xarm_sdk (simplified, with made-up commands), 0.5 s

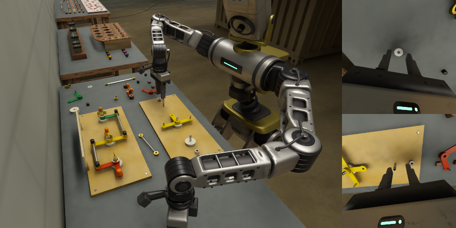R 297 -241 938, 1 0 -100, -2 -100 0, 37. L 554 328 889, 1 0 -100, -61 -79 0, 40. Base. Camera 738 610 1496, -41 -71 -58, -86 51 -1
right.set_servo_cartesian([297.1, -240.9, 938.3, -179.8, -0.4, -1.0])
right.set_gripper_position(282)
left.set_servo_cartesian([554.2, 328.4, 889.4, -179.8, -0.3, -37.7])
left.set_gripper_position(307)
base.move(0.0, 0.0, 0.0)

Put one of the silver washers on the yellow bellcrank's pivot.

right.set_servo_cartesian([285.1, -362.5, 916.8, -180.2, -0.2, -1.5])
left.set_servo_cartesian([554.1, 328.2, 889.6, -179.8, -0.3, -37.7])
base.move(-0.2, 0.0, 0.0)
